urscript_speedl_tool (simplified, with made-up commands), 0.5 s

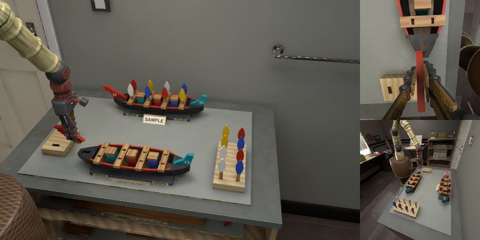R -437 809 1014, -1 100 0, -18 -1 -98, 14. Base. Camera 966, -1 59 81, 100 1 0

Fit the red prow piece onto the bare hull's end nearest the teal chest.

speedl(in_tool([0.060, 0.017, 0.051, 0.00, 0.00, 0.00]), a=5)
rq_move(241)
set_base([0.000, 0.000, 0.000])
